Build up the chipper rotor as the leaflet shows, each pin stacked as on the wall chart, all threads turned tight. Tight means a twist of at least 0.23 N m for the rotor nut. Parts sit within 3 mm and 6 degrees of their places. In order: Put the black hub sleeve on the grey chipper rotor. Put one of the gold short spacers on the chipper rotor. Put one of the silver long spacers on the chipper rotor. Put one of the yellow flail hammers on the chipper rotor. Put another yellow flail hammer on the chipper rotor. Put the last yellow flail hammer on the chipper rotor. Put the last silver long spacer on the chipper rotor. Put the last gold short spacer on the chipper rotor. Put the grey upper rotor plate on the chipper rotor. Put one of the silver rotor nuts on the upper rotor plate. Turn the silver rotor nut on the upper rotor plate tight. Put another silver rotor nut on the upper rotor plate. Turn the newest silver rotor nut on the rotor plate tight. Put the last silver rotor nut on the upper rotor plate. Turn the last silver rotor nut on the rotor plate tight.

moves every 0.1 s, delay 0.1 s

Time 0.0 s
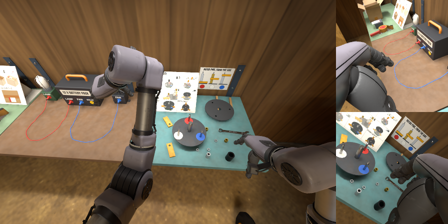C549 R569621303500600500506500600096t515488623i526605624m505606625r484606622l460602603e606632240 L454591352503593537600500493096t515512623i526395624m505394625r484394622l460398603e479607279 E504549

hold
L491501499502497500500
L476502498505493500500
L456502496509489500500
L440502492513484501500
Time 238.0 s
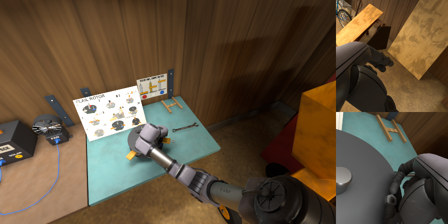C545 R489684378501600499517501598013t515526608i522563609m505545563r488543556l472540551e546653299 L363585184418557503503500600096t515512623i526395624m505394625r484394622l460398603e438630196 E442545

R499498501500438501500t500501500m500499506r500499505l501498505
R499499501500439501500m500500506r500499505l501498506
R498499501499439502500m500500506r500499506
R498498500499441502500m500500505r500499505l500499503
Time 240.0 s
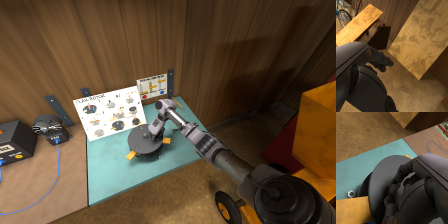C545 R487683378501600500417501444005t516531607i522558608m505544570r489540562l473538556e554634327 L363585184418557503503500600096t515512623i526395624m505394625r484394622l460398603e438630196 E442545

R502502501500558501500m500500497r500501497l500500498
R502502500500559501500m500500497r500501497l500501498
R502502500500558501500
R502502500501559500500m500500497r500501498l500501498
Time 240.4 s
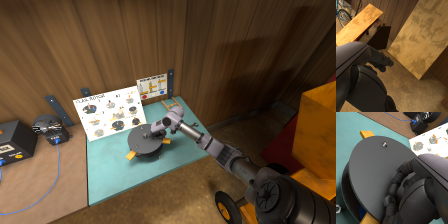C545 R488683378501600499403501525004t515532608i522558609m505544566r488541558l473538554e570642317 L363585184418557503503500600096t515512623i526395624m505394625r484394622l460398603e438630196 E442545

R502502499501560500500
R502502499501562500500
R502502499501560500500t502507498i499492496m500501499r500501499l500501499
R502502499501560499500
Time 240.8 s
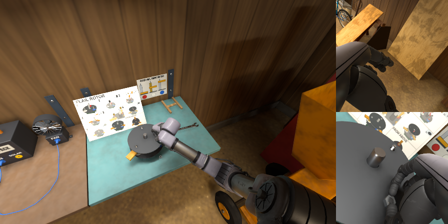C545 R489683378500600499459501591004t515532608i522558609m505544563r488542556l473539552e557652303 L363585184418557502503500600096t515512623i526395624m505394625r484394622l460398603e438630196 E442545

R501502498500560499500
R501502498500562499500
R500502498500562498500
R500502498500554498500t501504499i500496498
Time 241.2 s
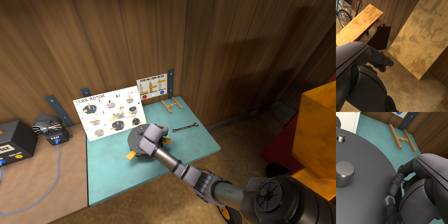C545 R489683378499600499544501590005t515531608i522558609m505545563r488543555l472540551e533650300 L363585184418557502503500600096t515512623i526395624m505394625r484394622l460398603e438630196 E442545

R500502498500536498500t500501500i500499500
R500502499500516499500t501500500i500501500
R500502499500499499500t500499500
R501501499500491499500t500498500i500502500
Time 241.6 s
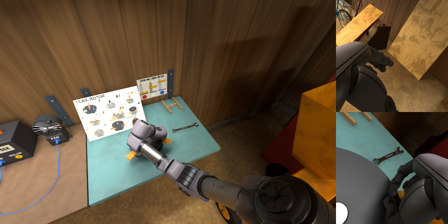C545 R489683378500600500577500563005t514531608i522558609m505545563r488543555l472540551e526646302 L363585184418557502503500600096t515512623i526395624m505394625r484394622l460398603e438630196 E442545

Rt500498500i500502500
R500501500500498500500t500495500i500505500
Rt501497500i501506500m500499505r500498504l500499504
R500500500m500500506r500499505l501498505
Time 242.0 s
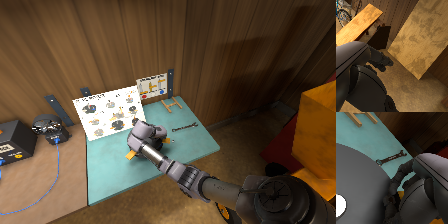C545 R489684377500600500572500569011t515528608i522562609m505545563r488543556l472540551e527646301 L363585184418557503503500600096t515512623i526395624m505394625r484394622l460398603e438630196 E442545

R500500501500489500500m500500506r500500506l500498505
R500500502500466500500m500500506r500499506l500499504
R501501501500447500500m500499505l500500503
R501500501500440501500r500499503
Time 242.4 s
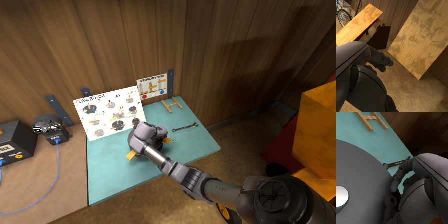C545 R489684378501600500547500588013t515527608i523566609m505544572r489541563l473537558e538651299 L363585184418557503503500600096t515512623i526395624m505394625r484394622l460398603e438630196 E442545

R500499502500439501500l500500501
R499499502500439501500m500500501r500500501
R498499501500438501500
R499499500499440501500
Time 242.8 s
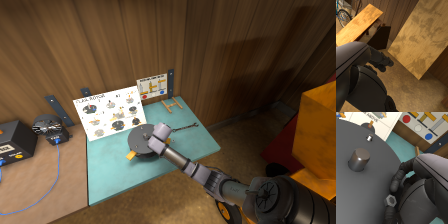C545 R489684378501600500460501591013t515527608i523566609m505543574r489540566l473537559e561651305 L363585184418557503503500600096t515512623i526395624m505394625r484394622l460398603e438630196 E442545

R498499500499439501500
R498499500499440502500
R498499500499442502500
R499498500499442501500
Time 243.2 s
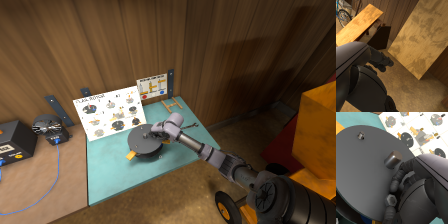C545 R488684378502600501403502526013t515527608i523566609m505543574r489540566l473537559e569640320 L363585184418557503503500600096t515512623i526395624m505394625r484394622l460398603e438630196 E442545

R499498500498443501500
R499499500498441501500
R498498498499446501500t500502500i500498500
R497498497499469501500t500505500i499496500
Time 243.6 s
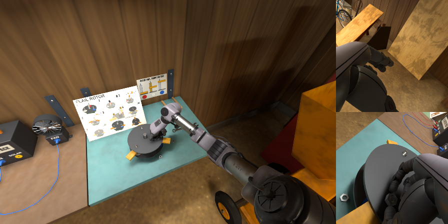C545 R488684378500600501416501446013t515527608i523566609m505543574r489540566l473537559e549632328 L363585184418557502503500600096t515512623i526395624m505394625r484394622l460398603e438630196 E442545

R499499498499489500500i499496500
R502500499499498499500i499496500
Rt500497500i500500501
Rt501500499i500498499m500500499
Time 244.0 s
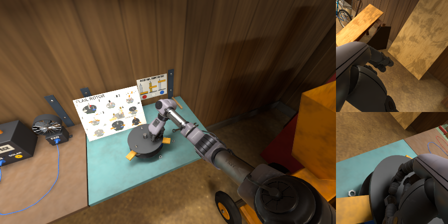C545 R488684378500600500428500431006t515531608i522561609m505544574r489540566l473537559e545630329 L363585184418557502503500600096t515512623i526395624m505394625r484394622l460398603e438630196 E442545

Rt501504498i500495497m500500497r500500497l500500498
Rt501506498i500494497
Rt500499501i500500501m500500501r500500501l500500501
Rt500501501i500499501l500500501
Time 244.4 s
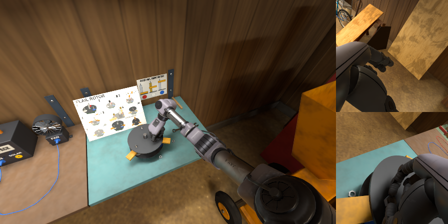C545 R488684378500600500428500431005t516532607i522559608m505544572r489540563l473537558e545630329 L363585184418557503503500600096t515512623i526395624m505394625r484394622l460398603e438630196 E442545

Rt500503500i500498500m500500499r500500499l500501499
Ri500498499m500500497l500500498
R500501500500507500500t500505499i500497499m500500497r500500497l500500498
R500502501500530499500m500500497r500501498l500500498
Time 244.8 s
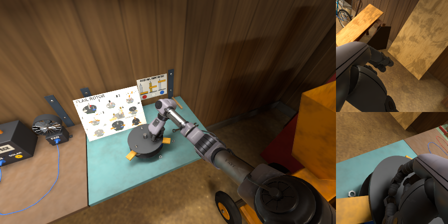C545 R488683378500600500427500432004t516532608i522559609m505544571r489540563l473538557e546631329 L363585184418557502503500600096t515512623i526395624m505394625r484394622l460398603e438630196 E442545

R501502501500550499500i500496499
R502502500500558500500i500495498m500500498r500501498l500501498
R502502500500560501500t501505498i500494497m500500498r500500498
R502502500500558501500
